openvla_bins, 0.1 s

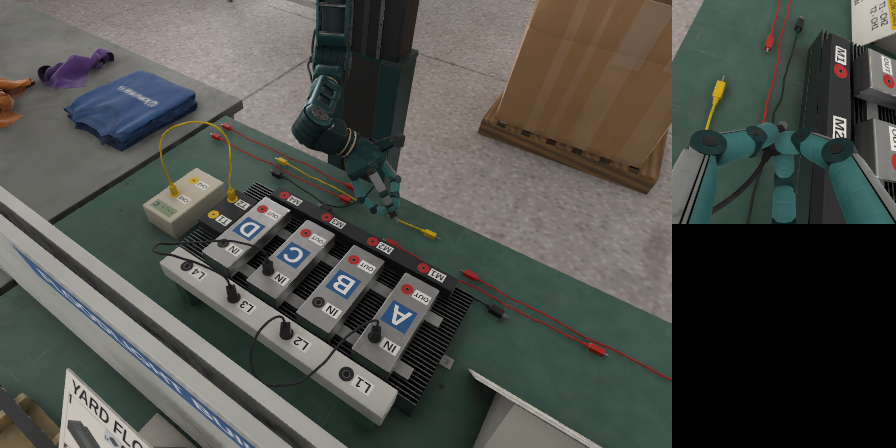R 117 -37 915, 50 85 18, -73 52 -44, 4, tips 0 -15 151, 0 0 148, -14 8 151. Base. Camera 769, 3 -67 -74

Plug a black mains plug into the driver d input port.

109 123 118 138 147 136 16 128 128 128 128 128 128 128 128 128 128 128 128
